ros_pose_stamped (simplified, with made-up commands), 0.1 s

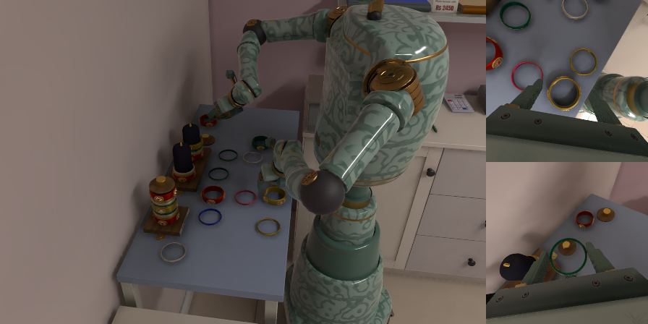R 448 -232 155, 45 -58 -68, -79 -62 1, 70. L 284 72 57, 8 -49 -87, -99 -15 0, 89. Base. Camera 452 1112 896, -5 -81 -58, -100 7 0
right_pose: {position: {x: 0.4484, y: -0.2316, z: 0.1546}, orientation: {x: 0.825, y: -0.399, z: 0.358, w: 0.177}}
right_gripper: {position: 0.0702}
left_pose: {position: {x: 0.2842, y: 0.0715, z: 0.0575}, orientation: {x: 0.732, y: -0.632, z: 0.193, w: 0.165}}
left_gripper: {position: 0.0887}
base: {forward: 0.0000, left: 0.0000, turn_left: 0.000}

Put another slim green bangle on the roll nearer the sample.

right_pose: {position: {x: 0.4783, y: -0.1862, z: 0.1713}, orientation: {x: 0.849, y: -0.347, z: 0.368, w: 0.152}}
right_gripper: {position: 0.0604}
left_pose: {position: {x: 0.2841, y: 0.0714, z: 0.0576}, orientation: {x: 0.732, y: -0.632, z: 0.193, w: 0.165}}
